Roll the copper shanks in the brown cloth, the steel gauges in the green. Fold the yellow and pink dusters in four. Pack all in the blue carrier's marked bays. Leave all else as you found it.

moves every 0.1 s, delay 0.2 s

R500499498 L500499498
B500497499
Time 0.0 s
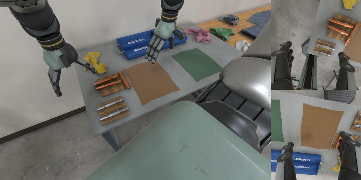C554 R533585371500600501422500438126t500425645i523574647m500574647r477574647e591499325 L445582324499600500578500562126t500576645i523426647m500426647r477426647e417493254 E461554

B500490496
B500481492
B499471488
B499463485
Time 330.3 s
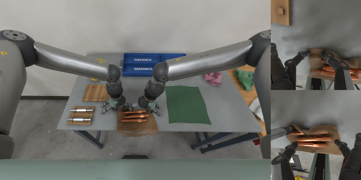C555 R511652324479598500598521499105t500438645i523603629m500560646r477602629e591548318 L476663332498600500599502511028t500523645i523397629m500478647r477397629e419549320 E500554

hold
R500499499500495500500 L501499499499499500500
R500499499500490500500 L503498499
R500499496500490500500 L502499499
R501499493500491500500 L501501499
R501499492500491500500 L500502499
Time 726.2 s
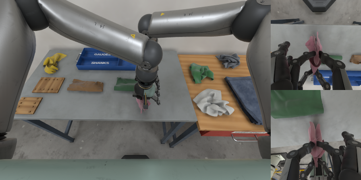C555 R515626351497599485600502490000t500489643i523578645m500507643r477577645e572529320 L512625328502599515400500510001t500512644i523422645m500493644r477423645e446521318 E500554

R515498489501517500500 L503498494500517500500
R515498489501516500500 L503499493500516500500
R515500488500515500500 L504499493500515500500
R515500488499515500500 L504499493500515500500
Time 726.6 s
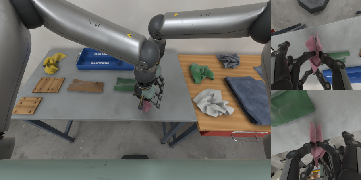C555 R521625348493599487594502466000t500489643i523578645m500507643r477577645e582529318 L513624326506599515406500533001t500512644i523422645m500493644r477423645e444520318 E500554

R515499487500514500500 L504499492500515500500e501497499
R516499486500514500500 L505500492500514500500e502496499
R516499484500515500500 L506500491500514499500
R516499483500515500500 L506499490500514500500
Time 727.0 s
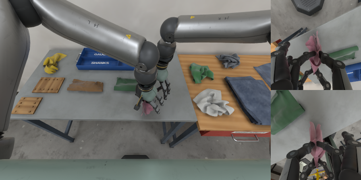C555 R528625342490599488584502446000t500489643i523578645m500507643r477577645e593531314 L515624323509599513416500554001t500512644i523422645m500493644r477423645e444519317 E500554

R515500482500514499500 L506499490500515500500
R515500481500514499500 L507500490501515500500
R516500480500515500500 L507501490500515499500
R516501479499515500500 L508500489500515499500
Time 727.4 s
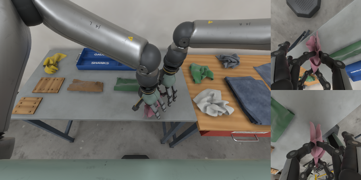C555 R535625336488599491570502429000t500489643i523578645m500507643r477577645e604533310 L518625320511599511430500571001t500512644i523422645m500493644r477423645e445518317 E500554

R515501480500514500500 L509500489500514500500
R515501479500514500500 L509501489500514500500
R515501478500515500500 L509502489500515500500e508499499
R514502478500515500500 L509502489500515499500e509498498
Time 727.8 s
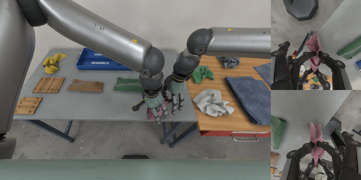C555 R542626327486599494553502415000t500489643i523578645m500507643r477577645e614535303 L522625315513599508447500585001t500512644i523422645m500493644r477423645e448518317 E500554

R514502478500514500500 L509502489500515499500e509501499
R514503478500514500500 L510503489500514500500
R515505477500515500500 L511505488500515500500
R515507476500515500500 L512507488500515499500
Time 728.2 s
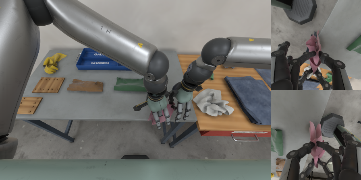C555 R549627318484599497532502405000t500489643i523578645m500507643r477577645e624538295 L527626311515599505468500595001t500512644i523422645m500493644r477423645e452517317 E500554

R513510478499514499500 L511511490500514499500
R510515482499513499500e512507487 L510514493501513500500
R508522487500511500500e507509490 L507521497501512500500
R506524491500509500500e506513493 L505525498500509499500
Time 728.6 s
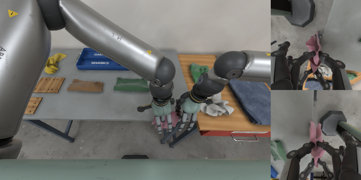C555 R555631309484599500511502401000t500489643i523578645m500507643r477577645e631541286 L532631307516599501489500599001t500512644i523422645m500493644r477423645e457520317 E500554

R502516495500505500500 L502517499500505499500
R500505498
hold
hold
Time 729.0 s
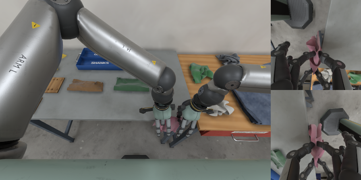C555 R557640306484599502500502400000t500489643i523578645m500507643r477577645e633546283 L534639306516599500501500600001t500512644i523422645m500493644r477423645e462525317 E500554

hold
hold
L500499500
hold
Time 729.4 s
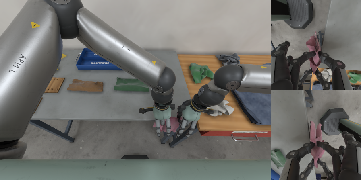C555 R557639306484599502500502400000t500489643i523578645m500507643r477577645e634546283 L534639306516599500500500600001t500512644i523422645m500493644r477423645e462525318 E500554

hold
hold
hold
hold
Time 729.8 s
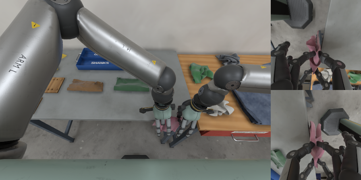C555 R557639306484599502500502400000t500489643i523578645m500507643r477577645e634546282 L534639307516599500500500600001t500512644i523422645m500493644r477423645e462525318 E500554

hold
hold
hold
hold
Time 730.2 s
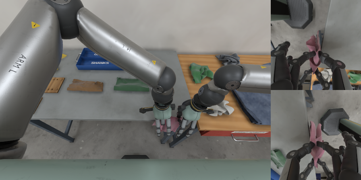C555 R557639306484599502500502400000t500489643i523578645m500507643r477577645e634546283 L534639307516599500500500600001t500512644i523422645m500493644r477423645e462525318 E500554

hold
hold
hold
hold
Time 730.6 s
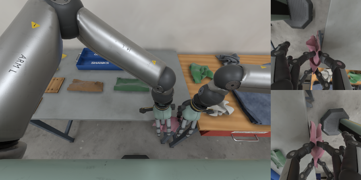C555 R557639306484599502500502400000t500489643i523578645m500507643r477577645e634546283 L534639307516599500500500600001t500512644i523422645m500493644r477423645e462525318 E500554

hold
R498502506 L499502506499500500500
R498505514498501500500 L499505514498500501500
R499507521497501500500 L498508521497500501500
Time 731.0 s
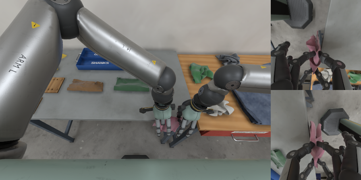C555 R557640306484599502500502400000t500489643i523578645m500507643r477577645e634546283 L534639307516599500500500600001t500512644i523422645m500493644r477423645e462525318 E500554

R499508525496500500500 L498510525497500500500
R499508525496500500500 L499510525497500500500e501508502
R499508523497500499500 L499508523496500500500
R499507521497500499500 L499507521496500500500
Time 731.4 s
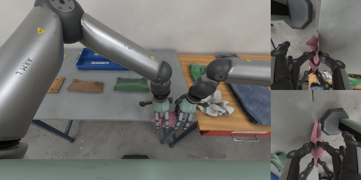C555 R557643316484599497499496400000t500489643i523578645m500507643r477577645e630547287 L534643317515599495500505600001t500512644i523422645m500493644r477423645e461529319 E500554

R499507521496500500500 L499507521496500499500
R499507522495500500500 L499507522496500499500
R499507523495501500500 L498508523496500500500
R499507523496501500500e483500517 L499508523496500500500
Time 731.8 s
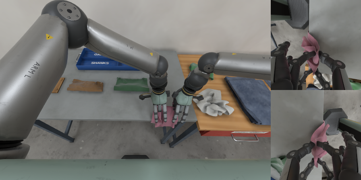C555 R557647326484598490499490400000t500489643i523578645m500507643r477577645e625548294 L534646327516598488500512599001t500512644i523422645m500493644r477423645e462533320 E500554

R500508522496500500500 L499508522495500500500e508520501
R499507521496500500500 L499507522495500500500e508523501
R499507521495500500500 L499507521495500500500e513523498
R499507522495500499500 L499507522496500500500e517522496
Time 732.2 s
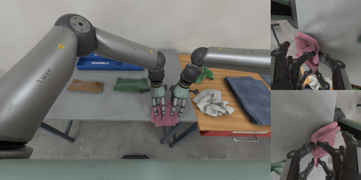C555 R557651336484597483499483401000t500489643i523578645m500507643r477577645e618548301 L534650337515597481500519598001t500512644i523422645m500493644r477423645e464540320 E500554

R499507523496500499500 L499508522496500500500e522522495
R499508525497500500500 L499509524496500500500
R499509525496500500500 L499509526497500500500
R499506522497500500500 L500506523498500499500
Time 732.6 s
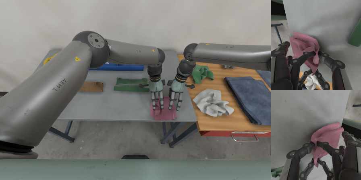C555 R558655346484596476499476403000t500489643i523578645m500507643r477577645e608550309 L534655347515595474500527596001t500512644i523422645m500493644r477423645e470549318 E500554

R499505517 L500504516e517513492
R499502509500500499500 L498501507500500500500e506501498
Le502500500
hold
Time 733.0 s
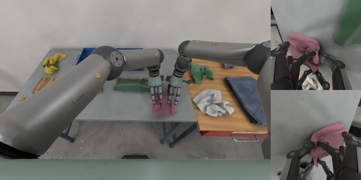C555 R558658355484595472499472404000t500489643i523578645m500507643r477577645e596553314 L534657356515594470500530595001t500512644i523422645m500493644r477423645e481557313 E500554

hold
hold
hold
hold
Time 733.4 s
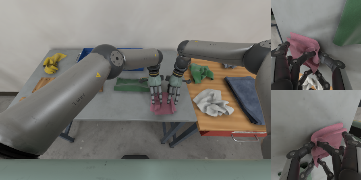C555 R558658356485595472499472404000t500489643i523578645m500507643r477577645e595553315 L534657356515594470500530595001t500512644i523422645m500493644r477423645e481556314 E500554

L498499497499500500500
hold
R499499498499500500500
L498499499
R499499499500500500500
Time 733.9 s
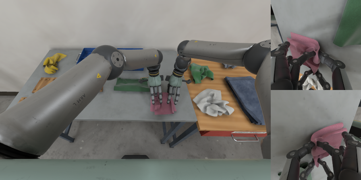C555 R558658356485595472499472404000t500489643i523578645m500507643r477577645e595553315 L534658356515594469500531595001t500512644i523422645m500493644r477423645e481556314 E500554

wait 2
Lt500488495m500516492
Rr500501500 Lm500515493r500499500
R499499500t500508497i500506497m500490496r500507497 L498499499501500500500t500492497i500494497m500510496r500493497
R499500500501500500500t500501500i500517491m500500501r500514492 L498499500t500499500i500486492m500501500r500484491
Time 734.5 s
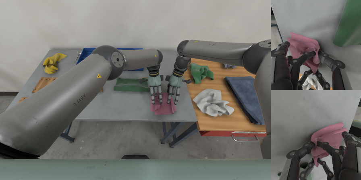C555 R558658356484595472499471404000t500489643i523578645m500507643r477577645e595553316 L534658356515594469500531595001t500511644i523422645m500493644r477423645e481556314 E500554

R499500500t500494502i500516491m500508503r500518488 L498499501501500500500t500505501i500482489m500493502r500482489
R499499500501500500500i500515490m500508503r500514491 L499499500501500500500t500504501i500483489
R499499501502500500500t500491501m500511502r500511492 L499499500502500500500t500507501i500487490m500490502r500488491
Rt500497501i500506495m500503501r500507494 L498499500t500502501i500493494m500497501
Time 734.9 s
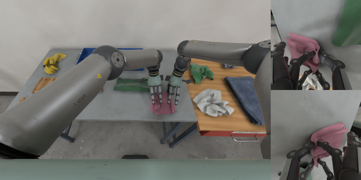C555 R558658356484595472499472404002t500488644i523593637m500508645r477589639e595553315 L534658357515594470500530595003t500512644i523410639m500491645r477409638e481557314 E500554

R499499500501500500500t500496500i500504496m500504500r500505496 L498499500502500499500t500504500m500496500
R499499501502500500500t500498500i500504496m500501500 L498499500502500499500t500502500i500496496m500499500
R499499500502500500500t500495500m500505500 L498498500502500500500t500505500i500496496m500496500
R499499499502500500500t500499500i500502498m500501500 L499499499502500500500t500501500m500499500
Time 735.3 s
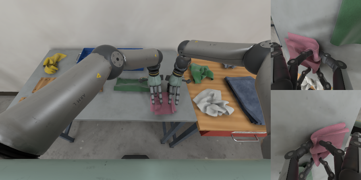C555 R557658357484595474499474404017t500482645i523598633m500517647r477601630e595553315 L534658358515595473500527596015t500517645i523401632m500484647r477398630e480556314 E500554

R499499499502500500500t500496500m500504500 L499498499502500500500t500504500m500496500
R499497499503500500500t500499500i500505496m500501500 L498497499503500500500t500501500m500499500
R499492499504500500500t500495500m500504500 L498492498504500500500t500504500m500496500
R499486497504500500500t500499500m500501500 L498486497504500499500t500501500i500496496m500499500e491491505
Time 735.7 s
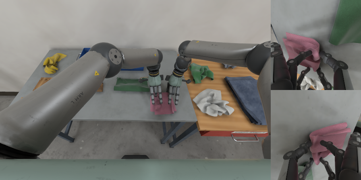C555 R557658358484596477499477403023t500479645i523597634m500520647r477603629e597553314 L534658358515596475500525597021t500520645i523401633m500481647r477398630e480554314 E500554

R499481497505500500500t500496500m500504500 L498482496505500500500t500504500m500496500e490490504
R499480497505500500500t500499500i500502498m500501500 L498480497505500500500t500501500m500499500e490488505
R500483497504500500500t500496500m500504500 L499483497504500500500t500504500i500496496m500496500
R499487498503500500500t500495500m500504500 L499487497503500500500t500506500m500494500
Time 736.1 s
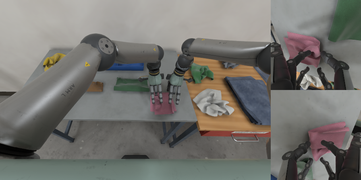C555 R557653357484597483499483401029t500476645i523601631m500522647r477603629e603550312 L534653358516597482500518598026t500523645i523402633m500479647r477398630e475549317 E500554

Ri500503498m500504500 L499493498m500495500
R499497499 Li500496496
Ri500502498
hold
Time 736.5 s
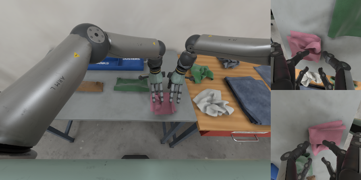C555 R557648357484598488499488401037t500472645i523601631m500527647r477603629e606547310 L534647358516598487501513599037t500528645i523402633m500473647r477398630e471544318 E500554

hold
Li500494494
L498499498
L498499498i500496496
Li500496496
hold
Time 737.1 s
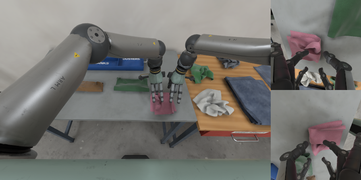C555 R557648357484598488499487401040t500470645i523603629m500528647r477603629e607547309 L534647358516598486501514599039t500529645i523401633m500472647r477398630e471544318 E500554

Li500496496
hold
R499496497501501499500t500501500 L497497497500498500500
R499492496501503499500 L495493496501495501500
R500487495501506498500m500499500 L491487494501492503500t500499500i500496496m500501500
R500481492502509497500 L486481491501487504500
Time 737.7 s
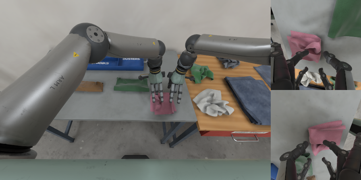C555 R557647357484598488499488401040t500470645i523603629m500528647r477603629e607547309 L534647357516598486499514599039t500530645i523402633m500472647r477398630e471543318 E500554

R500478491502511496500t500501500m500498500 L484478490502484504500t500498500i500498498
R501477490502512496500m500499500 L482478489502484505500m500501500
R501479490502512497500t500502500m500499500 L482481489502484505500i500495496m500501500
R502482490501511498500e506490494 L482485490501484504500
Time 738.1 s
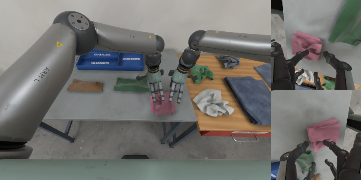C555 R558640354487599492486490402038t500471645i523603629m500527647r477603629e611543306 L529640355513599492481511598038t500529645i523402634m500473647r477398630e463537320 E500554

R502485490500510499500m500499500e506490494 L481489490500485503500m500501500
R501486489499511500500e505489494 L479490491500485502500
R502486487499512501500t500501500m500498500e508490491 L476491490500484502500t500499500i500498498m500501500
R502485486499512501500m500499500 L474491488500483502500
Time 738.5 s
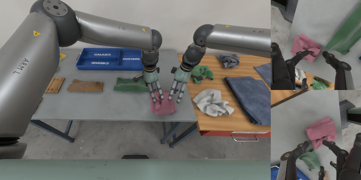C555 R559633351489599496469493405036t500473645i523603629m500526647r477603629e615539303 L521634351508600496458507590036t500528645i523399631m500474647r477398630e454532321 E500554

R502486485499512501500t500503499i500499501m500497499 L474491487499483502500m500501500
R503487485499512501500t500501500m500499500e511491488 L473491488499483502500i500498498
R503487485499511501500t500503499m500497499e509487488 L472492489500483503500t500499500
R503487485499511501500t500501500m500499500 L472492489500483502500i500497497
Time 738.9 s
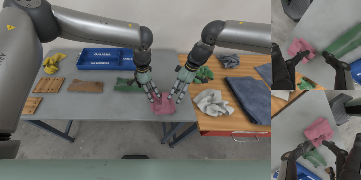C555 R560626345487599497452491413033t500474645i523603629m500524647r477603629e620536298 L511629346506600498436506577035t500527645i523399631m500475647r477398630e443530321 E500554

R503488485499511501500t500502500m500498500 L473493489500484502500m500501500
R502489485499511501500t500504499i500497502m500494499r500498501 L475494489500486502500
R502490487500510501500t500501500i500500499m500499500r500500499 L477495490500487502500t500499500
R502491488500508501500i500501499m500501500r500501499 L478495491500487502500
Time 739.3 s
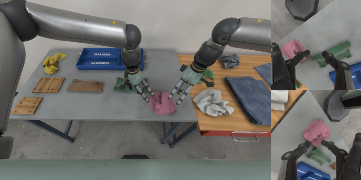C555 R562621339485599499438489423029t500475645i523602630m500522646r477603629e625532292 L499626342504600500419503558033t500526645i523399631m500475647r477398630e431528320 E500554

R502492489499507500500m500502501 L481495493499489502500m500501500
R501493491499506500500e503495495 L484496494499491501500e492490495
R500495493500505500500t500501500m500498500e502494496 L487498495500493501500t500499500e495488495
R500496495500503500500t500504499i500497503m500493498r500497503 L491498496500496501500
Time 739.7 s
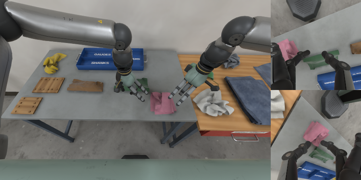C555 R563618334483599500428488432027t500477645i523602629m500521646r477603629e629532287 L490624339501600500409501541032t500526645i523399631m500476647r477398630e423528318 E500554

Rt500501500i500501500m500499500r500499500 L495498497500498500500
R499498498m500502500
R499499499i500501499r500501499
R499499499r500502498
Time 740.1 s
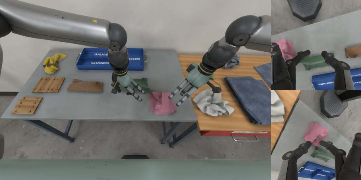C555 R564616332483599501425488435021t500479644i523602630m500518646r477602630e630531285 L486624338500600500406500535031t500525645i523399631m500477647r477398630e421524317 E500554

R499499499500501500500
Rr500504496
R499499498500500500500r500504496
Rr500503498 B499502500
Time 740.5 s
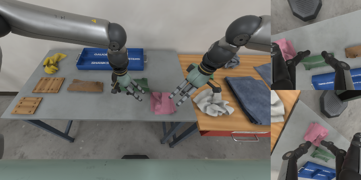C555 R564616332483599501424487436025t500478644i523601630m500521646r477599632e630531285 L486624338500600500406500534030t500525645i523399631m500477647r477398630e421524317 E500554

R499499499 B500509500
Rr500503497 B500520500
B500531500
B500540500
